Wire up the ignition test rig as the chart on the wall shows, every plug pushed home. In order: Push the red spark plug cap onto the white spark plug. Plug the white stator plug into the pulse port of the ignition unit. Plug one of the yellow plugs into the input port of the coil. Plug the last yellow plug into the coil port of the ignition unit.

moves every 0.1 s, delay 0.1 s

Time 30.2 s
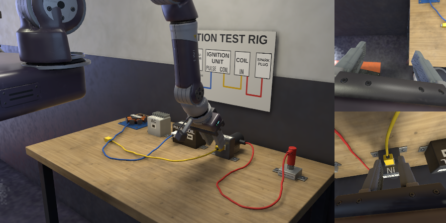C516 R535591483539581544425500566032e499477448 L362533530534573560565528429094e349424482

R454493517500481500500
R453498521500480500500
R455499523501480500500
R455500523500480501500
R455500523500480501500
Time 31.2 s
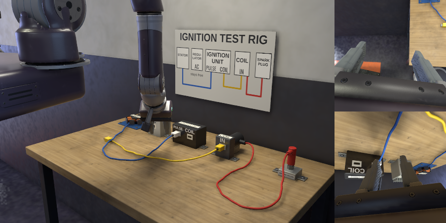C516 R489588504504581559400501506039e482473462 L362533530534573560565528429094e349424482

R455501522500479500500
R455502522500480500500
R455502522501480501500
R455503521500480501500
R456503521500480500500
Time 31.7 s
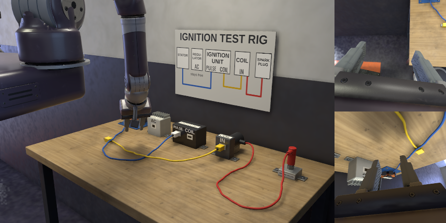C516 R464590517481581555406500467039e469475472 L362533530534573560565528429094e349424482

R457503521500480500500
R462503517500480501500
R469504513501480501500
R479507507501480501500
R487508503500481500500
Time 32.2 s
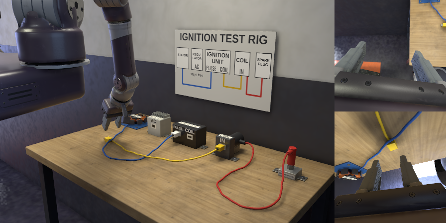C516 R446592526464581546421500439039e462479478 L362533530534573560565528429094e349424482

R494505500500489500500
hold
hold
R501499498500500500500
hold
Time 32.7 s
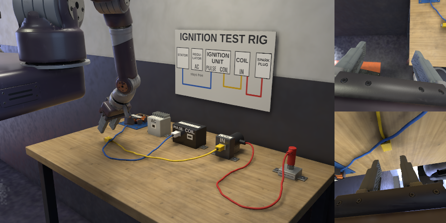C516 R442595527457581539433500426039e462482480 L362533530534573560565528429094e349424482

R500500499
R500501500500500500495
R498509503500499500500
R496518505500499500494
R497521504
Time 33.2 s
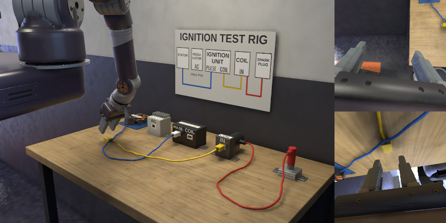C516 R442597528457581539433499426034e462484481 L362533530534573560565528429094e349424482

R500517500
R504510496501500500500
R508503493
R508500492
R506499493
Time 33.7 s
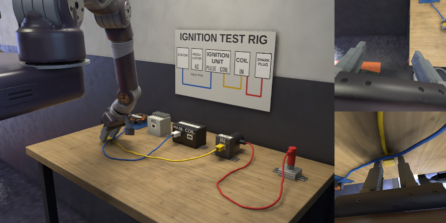C516 R442604528456581539434500425032e462492481 L362533530534573560565528429094e349424482

R504499495
hold
hold
R500499499500500500468
hold
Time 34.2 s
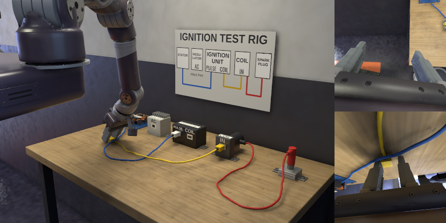C516 R444604526456581539433500425032e464492481 L362533530534573560565528429094e349424482

hold
hold
hold
hold
R500500499500500500511
hold
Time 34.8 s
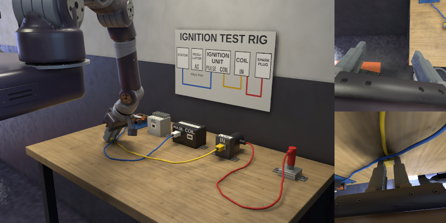C516 R444604526456581539434500425019e464492481 L362533530534573560565528429094e349424482

R500499499
hold
R503499497
R506499493
R509499490
R510499490
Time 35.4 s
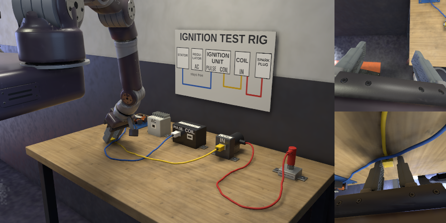C516 R446604525456581539434500425030e465492480 L362533530534573560565528429094e349424482

R508499492
hold
hold
hold
R500499502500501500500
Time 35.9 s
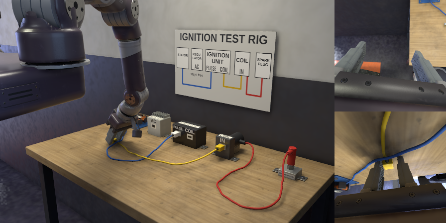C516 R448604522456581539434500425030e467491479 L362533530534573560565528429094e349424482

R500499505500502500470
R500499504500502500500
hold
R500499500
hold
hold
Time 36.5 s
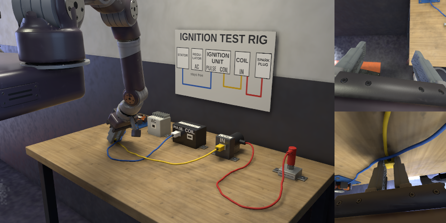C516 R448604524457581539432499427018e467491480 L362533530534573560565528429094e349424482

R501486499502502501500
R503473498503505502500
R506462495504509503500
R510457492506512503500
R517459486507514504500
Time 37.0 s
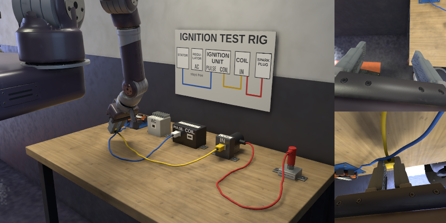C516 R450592524459578548425501434018e467483478 L362533530534573560565528429094e349424482

R524464480507515505500
R530471476507515505500
R533476474507515504500
R530481475507514504500
R527485479507515504500
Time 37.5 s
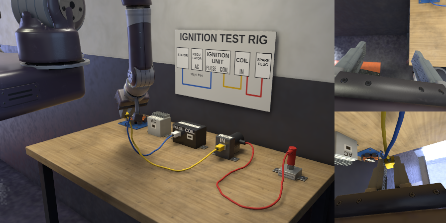C516 R464576513470568567410502457018e476468466 L362533530534573560565528429094e349424482

R521488484508515504500
R516491488507514503500
R509495493504509502500
hold
hold
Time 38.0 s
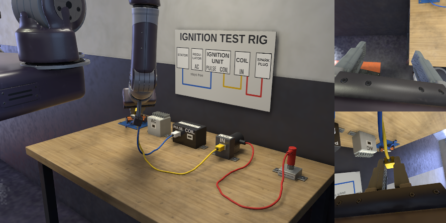C516 R472571507482559579403500477018e482468459 L362533530534573560565528429094e349424482

hold
R508501495498507501500
R517503491495514501500
R525505486494518501500
R530507483493518502500
R534507483493518502500
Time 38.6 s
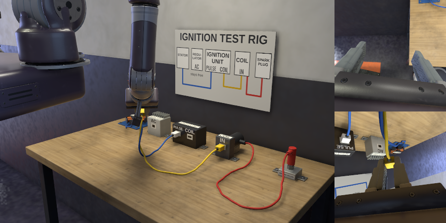C516 R480573503496564577400497497018e483467457 L362533530534573560565528429094e349424482

R535508483493518501500
R535510484493518501500
R534513487494518501500
R530518494494518501500
R525523502493518502500
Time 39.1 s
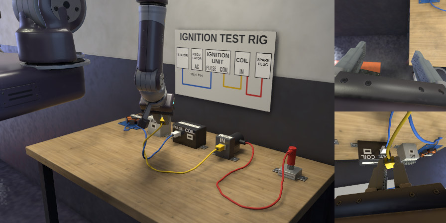C516 R497578496515572568404496526018e487467455 L362533530534573560565528429094e349424482

R521526509493517502500
R517526513493518501500
R514523513493518501500
R511517511494517501500
R509513509496513501500
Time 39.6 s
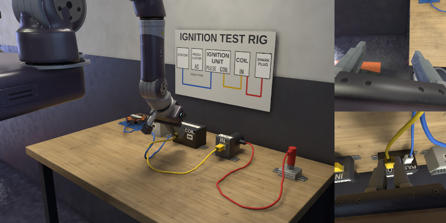C516 R508591501532580551417498556018e484476463 L362533530534573560565528429094e349424482

R508510508497508501500
R505506504
hold
R500499499500500500500
hold
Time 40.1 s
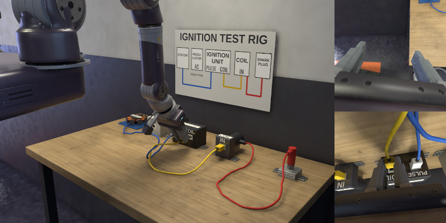C516 R512596504538583542425500566018e482480467 L362533530534573560565528429094e349424482

hold
R502499502
R504499505
R504499505
R504499504
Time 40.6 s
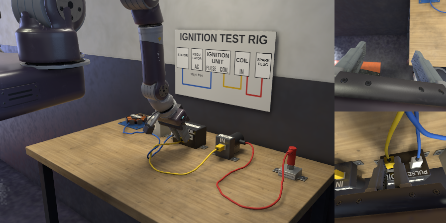C516 R512596505538583542425500567018e482481467 L362533530534573560565528429094e349424482

R505499504
R506499505500501499500
R509499508501501499500
R511499511503500498500
R514499515504500497500
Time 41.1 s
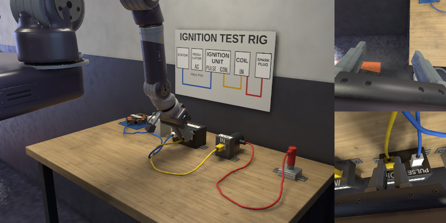C516 R514596507538583541426501567018e482481468 L361533529534572560565528429094e349424482

R517499517504500496500
R517499517
hold
hold
R506499506502500499500
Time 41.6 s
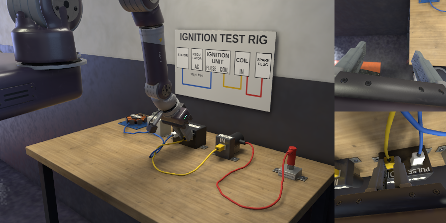C516 R515596508538582542426501567018e483482468 L361533529534572560565528430094e349424482

R500499499501500500500
R498499498500500500500
R498499498
hold
hold
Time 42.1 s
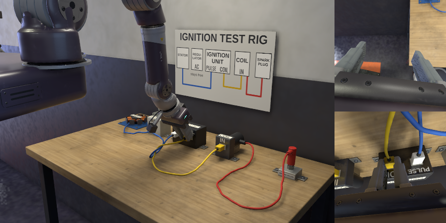C516 R515596508538583542426501567018e483481468 L362533530534573560565528429094e349424482

R499499498500500500514
hold
hold
hold
R499498498500500500509
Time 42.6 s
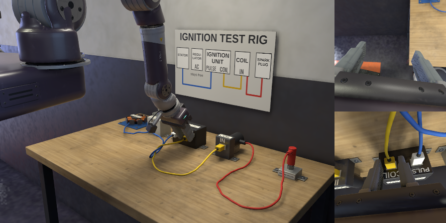C516 R514596508538583541426501567032e482481468 L362533530534573560565528429094e349424482

R495490494
R489479488500500500508
R484469482
R481465479
R482466479
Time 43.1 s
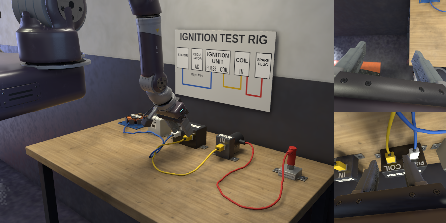C516 R510588503538583541426501567049e480473466 L362533530534573560565528429094e349424482

R485470482
R488477486
R492484490
R496491494
hold
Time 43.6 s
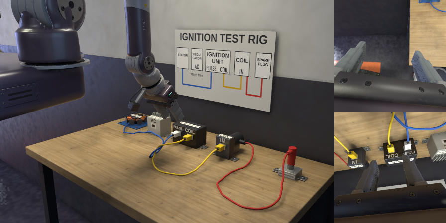C516 R503574495538582542426501567049e475457461 L362533530534573560565528429094e349424482

hold
hold
hold
hold
hold
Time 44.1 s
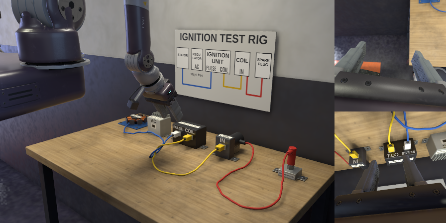C516 R503574495538583541426501567049e475457460 L362533530534573560565528429094e349424482

hold
hold
hold
hold
hold
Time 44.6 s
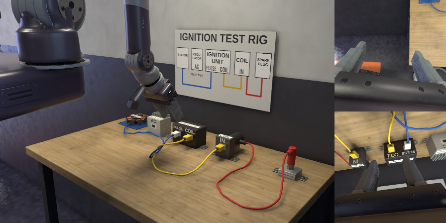C516 R503574495538583541426501567049e475457460 L362533530534573560565528429094e349424482

done
